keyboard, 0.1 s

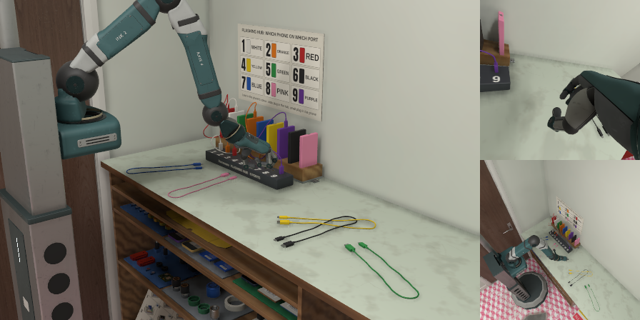R 54 609 1722, 8 97 23, 99 -4 -15, 13, tips 17 27 106, 17 66 107, 6 43 74. Base. Camera 732, 0 32 95, 100 1 0

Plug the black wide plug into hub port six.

> d4 f6 s23 e2
